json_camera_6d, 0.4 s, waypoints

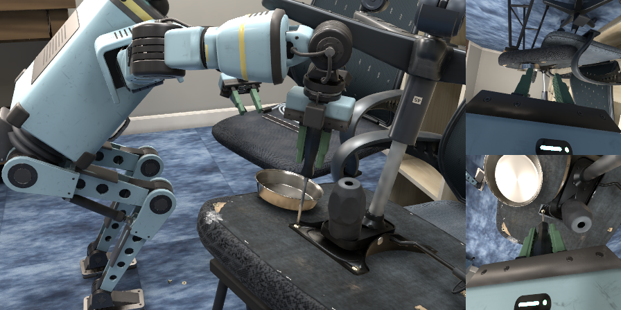R 141 5 941, -9 88 46, 93 24 -29, 26. L 48 -126 1425, 29 81 -51, 94 -14 31, 40. Camera 1227, 1 -90 -44
{"right": {"position": [0.141, 0.005, 0.941], "rotation": [0.365, -0.397, 0.842, 0.926, 0.244, -0.287], "gripper": 0.026}, "left": {"position": [0.048, -0.126, 1.425], "rotation": [-0.178, 0.569, 0.803, 0.941, -0.140, 0.308], "gripper": 0.040}}

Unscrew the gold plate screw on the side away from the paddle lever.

{"right": {"position": [0.141, 0.015, 0.947], "rotation": [-0.436, -0.469, 0.768, 0.893, -0.118, 0.435], "gripper": 0.000}, "left": {"position": [0.050, -0.124, 1.424], "rotation": [-0.179, 0.568, 0.804, 0.941, -0.138, 0.308], "gripper": 0.040}}
